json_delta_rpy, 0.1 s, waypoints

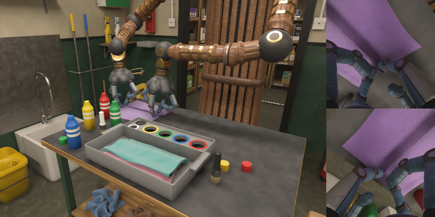R 432 -383 24, 2 13 -99, 100 -1 2, 19, tips 0 -5 176, 34 0 132, 0 33 185, -34 0 132. L 433 -172 24, 2 -12 -99, -100 0 -2, 12, tips 0 5 176, 35 0 132, 1 -26 184, -34 0 132. Base. Camera 1231 398 428, -77 -52 -37, -56 83 0

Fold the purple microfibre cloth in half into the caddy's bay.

{"right": {"position": {"x": -5.5, "y": 0.8, "z": -6.0}, "rotation": {"roll": -0.2, "pitch": 1.3, "yaw": 0.4}, "grip": 0.02, "thumb": {"thumb_x": 0.0, "thumb_y": 0.2, "thumb_z": -0.1}, "index": {"index_x": -0.9, "index_y": -0.2, "index_z": 1.4}, "middle": {"middle_x": -0.1, "middle_y": -10.4, "middle_z": -3.4}, "ring": {"ring_x": -0.1, "ring_y": 0.0, "ring_z": 0.7}}, "left": {"position": {"x": -5.9, "y": -0.2, "z": -4.6}, "rotation": {"roll": 0.2, "pitch": 1.0, "yaw": -0.3}, "grip": 0.00, "thumb": {"thumb_x": 0.0, "thumb_y": 0.8, "thumb_z": 0.6}, "index": {"index_x": 0.1, "index_y": 0.0, "index_z": -0.1}, "middle": {"middle_x": -1.1, "middle_y": 10.7, "middle_z": -4.0}, "ring": {"ring_x": 0.0, "ring_y": 0.1, "ring_z": 0.6}}}
